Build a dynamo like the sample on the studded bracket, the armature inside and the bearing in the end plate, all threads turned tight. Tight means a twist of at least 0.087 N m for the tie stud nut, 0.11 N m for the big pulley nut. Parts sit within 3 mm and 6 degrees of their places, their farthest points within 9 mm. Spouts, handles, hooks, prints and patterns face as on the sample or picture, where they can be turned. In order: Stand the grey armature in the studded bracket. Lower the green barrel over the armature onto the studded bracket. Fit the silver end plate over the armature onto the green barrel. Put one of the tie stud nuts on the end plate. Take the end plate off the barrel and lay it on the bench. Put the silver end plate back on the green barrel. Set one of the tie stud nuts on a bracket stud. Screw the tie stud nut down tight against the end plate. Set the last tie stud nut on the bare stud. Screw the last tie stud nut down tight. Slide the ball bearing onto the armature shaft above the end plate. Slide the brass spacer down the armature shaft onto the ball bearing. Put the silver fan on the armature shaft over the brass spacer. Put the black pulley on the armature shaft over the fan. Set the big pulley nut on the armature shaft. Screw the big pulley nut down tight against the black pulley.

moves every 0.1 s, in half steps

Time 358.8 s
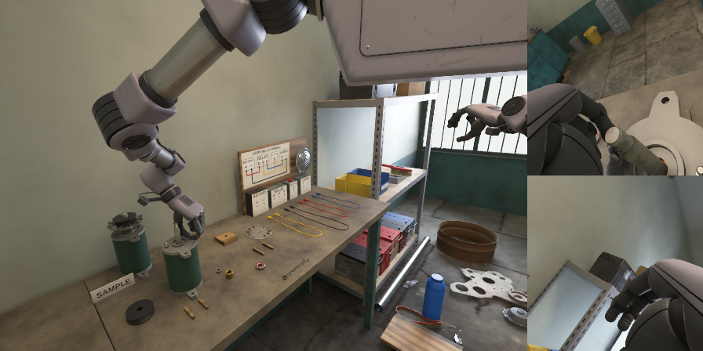C517 R646539445493565576494424565036t515522624i523573626m505573625r489540566l473538559e627552321 L437608424500600500404500529000t515464608i522445610m505457574r489460566l473462559e432513372

Lt501493496i499507496m500500499r500500499l500500499
Lt502485492i499513491m500500497r500500497l500500497
Lt504480488i499518486
Lm500500497r500500497l500500498
Lt504479488i499519486m500500497r500500497l500500498
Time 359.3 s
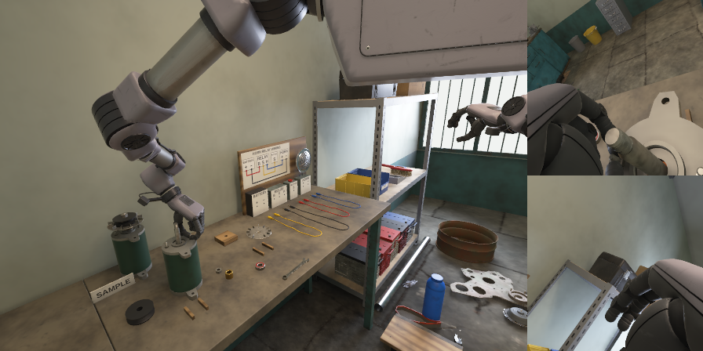C517 R646539445493565576494424565036t515522624i523573626m505573625r489540566l473538559e627552321 L437608424500600500404500529000t515464608i522445609m505457570r489460562l473462556e432513371

Lm500500497l500500498
Lm500500497r500500497l500500498
L500502500m500500497l500499498
L500502500500522500500t504481489i499517488m500500497r500499497l500499498
L501502497500560500500t503483491i499516490m500500497l500499498
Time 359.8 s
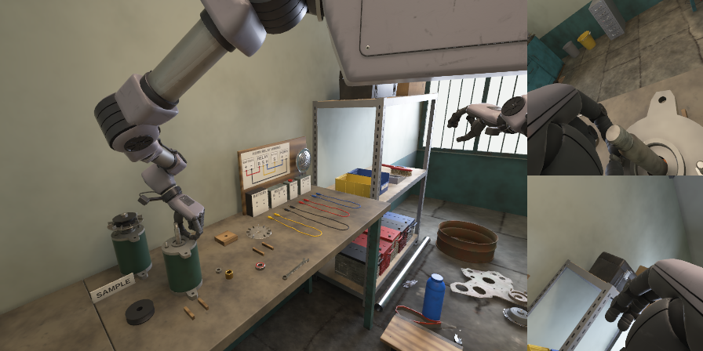C517 R646539445493565576494424565036t515522624i523573626m505573625r489540566l473538559e627552321 L437608424500600500408500539000t515463608i522445610m505457565r488459558l473461553e433514372

L502502496500590500500t503485492i499514491r500499498l500499498
L502502496500602500500t503486492m500499498r500499499
L500502496498602501500t503486493i499513492r500499499l500499499
L500502496498604501500t503487493m500499499r500499499
L500502496498580501500t501493497i499507496
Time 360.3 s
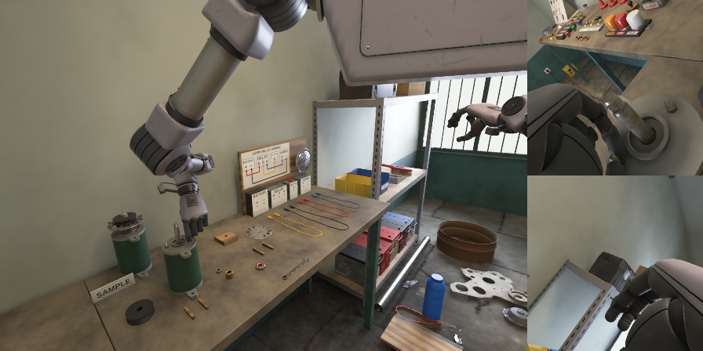C517 R646539446493565576494424565036t515522624i523573626m505573625r489540566l473538559e627552321 L437608423500600500471500596000t515464609i522445610m505456563r488458556l472460551e445527376

L501502497500542500500t501500500i500501500m500501501r500501501
Lt500501500i500499500r500501501l500501500
hold
Lt500501500i500498500
Lt500502500i500498500
L500500500t500504500i500496500
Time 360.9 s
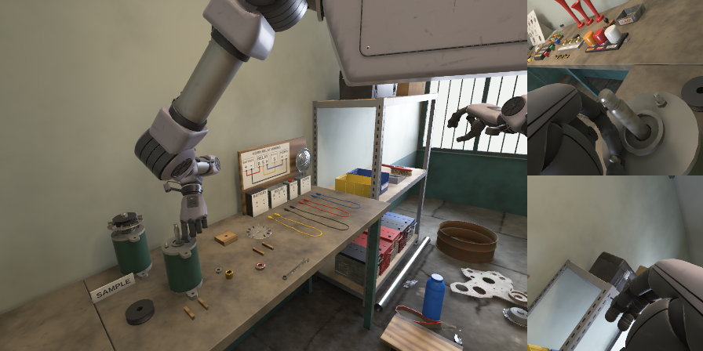C517 R646539445493565576494424565036t515522624i523573626m505573625r489540566l473538559e627552321 L437608423500600500481500598001t515466609i522443610m505457564r488458557l472461551e447530375

Li500497500
Lt500501500m500500503r500501503l500501503
Li500499500m500500506r500501505l500501505
Lt501499500m500500506r500501506l500500506
Lm500500506r500501506l500501505
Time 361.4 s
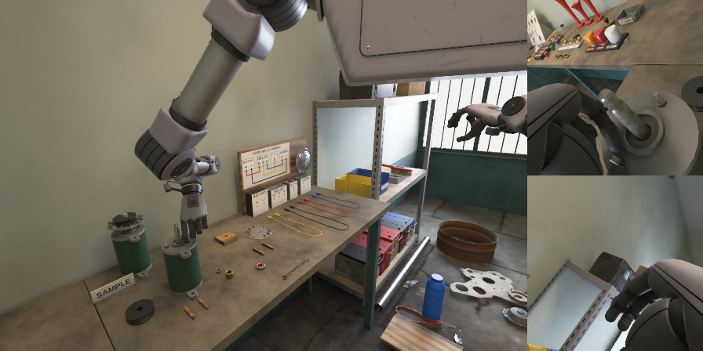C517 R646539445493565576494424565036t515522624i523573626m505573625r489540566l473538559e627552321 L437608423500600500481500598004t515468609i522440610m505457570r489460562l473462557e447530375

Lm500500504
Lm500500503
Ll500500501
L500500500500488500500
L498500501500470500500r500500501
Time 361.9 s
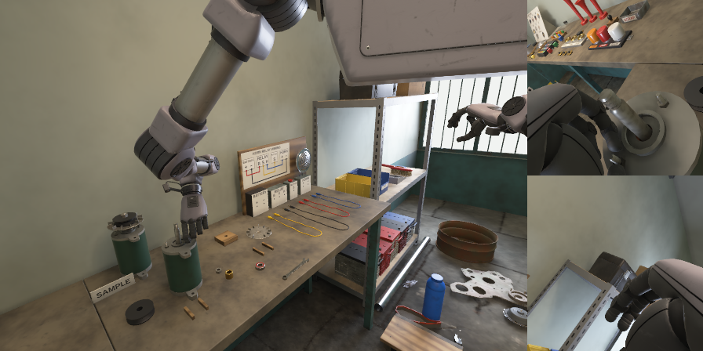C517 R646539445493565576494424565036t515522624i523573626m505573625r489540566l473538559e627552321 L437608423500600500476500597004t516467609i522440610m505457574r489460565l473463559e447529375

L498500501500444500500
L498500504500420500500
L499500503500406500500
L499500503500400500500
L499498503500406500500
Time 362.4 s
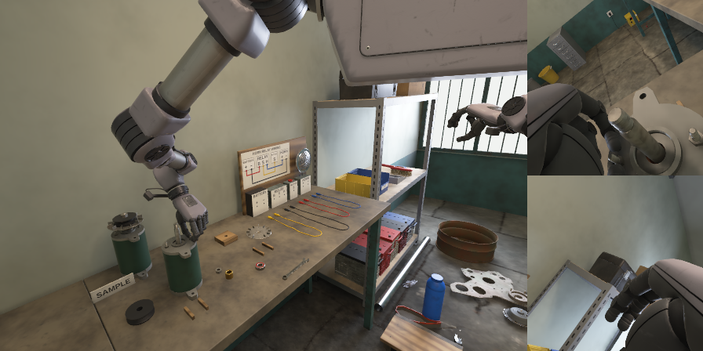C517 R646539445493565576494424565036t515522624i523573626m505573625r489540566l473538559e627552321 L437608424499600500416499555004t516467609i522440610m505457574r489460566l473463559e438520375

L498498504501426497500
L499500503501452497500t500497500i500504500
L500500500t500495500i500505500
Li500505500
L500500500t500496500i500505500
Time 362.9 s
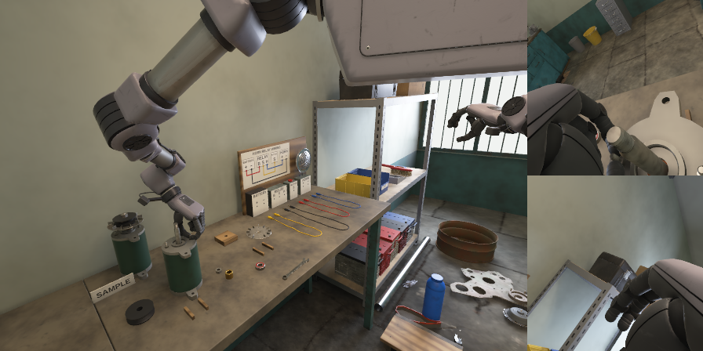C517 R646539445493565576494424565036t515522624i523573626m505573625r489540566l473538559e627552321 L437608424500600500404500529000t516464609i522444610m505457574r489460566l473463559e433514372

Lt500501500i500501500
Lt501494496i499508495m500500499r500499499l500500499
Lt502488493i499513491m500500497r500500497l500500497
Li499512492
Lt502487493i499513492m500500497r500500497l500500497
Lt502486493i499514491m500500497r500500497l500500498
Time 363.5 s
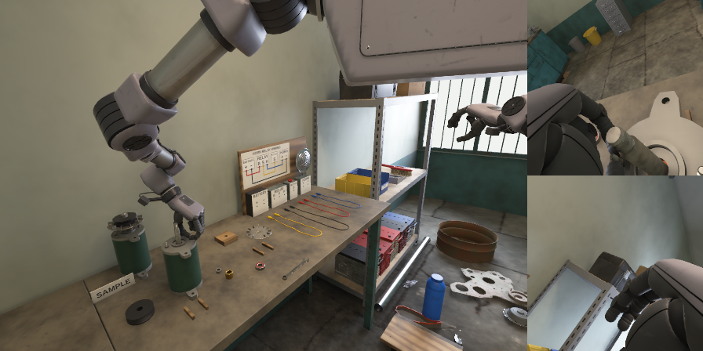C517 R646539445493565576494424565036t515522624i523573626m505573625r489540566l473538559e627552321 L437608424500600500404500529000t515464608i522445610m505457570r489460563l473462556e433514372

Lm500500497r500500497l500499498
Lt502485492i499515490m500500497r500499497l500499498
hold
L499502498500520500500t503484491i499516489m500499498r500499498l500499498
L501502497500560500500t503483491m500499498r500499498
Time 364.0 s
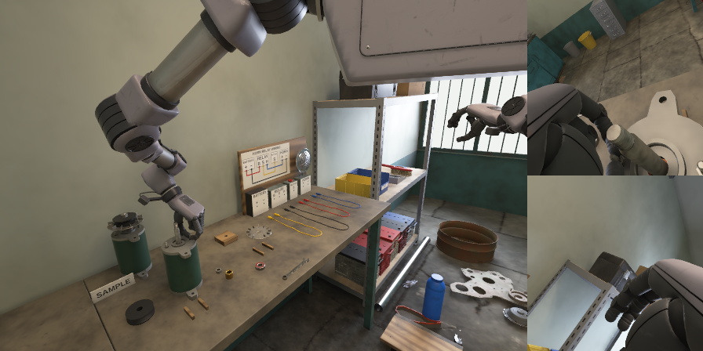C517 R646539445493565576494424565036t515522624i523573626m505573625r489540566l473538559e627552321 L437608424500600500408500539000t515464608i522445610m505456566r488459559l473461553e433514372

L502502496500590500500t503485492i499515490m500499498r500499498l500499498
L501502495500600500500m500499498r500499498
L500502496500602500500t502486493i499514491m500499498l500499499
L500502496500602500500t502487493i499513491r500499499
L500500496498582501500t501493497i499507496
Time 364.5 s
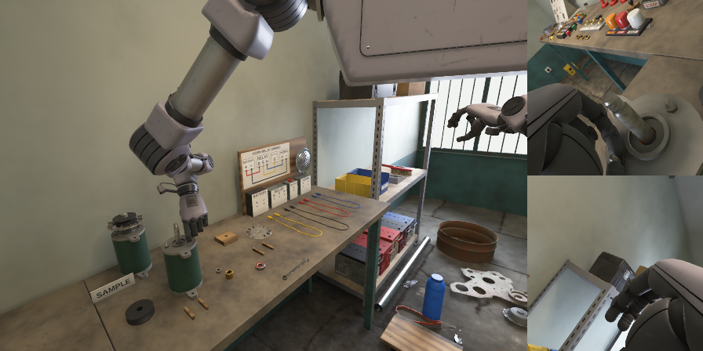C517 R646539446493565576494424565036t515522624i523573626m505573625r489540566l473538559e627552321 L437608423501600500470500595000t515464609i522445610m505455563r488457556l472460551e445527376

L501500497498542501500t501500500i500501500m500501501r500500501l500501500
Lt500501500i500499500r500501501
L500502500500502500500
Lt500501500i500498500
Lt500502500i500498500
Lt500504500i500496500
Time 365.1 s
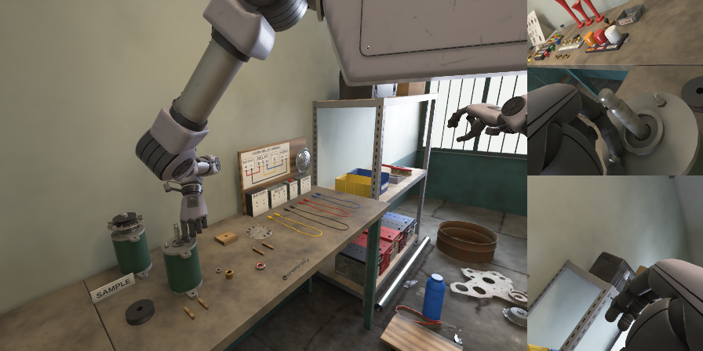C517 R646539445493565576494424565036t515522624i523573626m505573625r489540566l473538559e627552321 L437608423500600500481500598001t515466609i522444610m505456564r488458557l472461551e448530375

Lt500503500i500496500m500500502r500500501l500500502
Lt500501500m500501505r500501505l500501504
Lm500501507r500502506l500502505
Lt501499500m500500506r500501505l500501505
Lm500500505r500501504l500500504
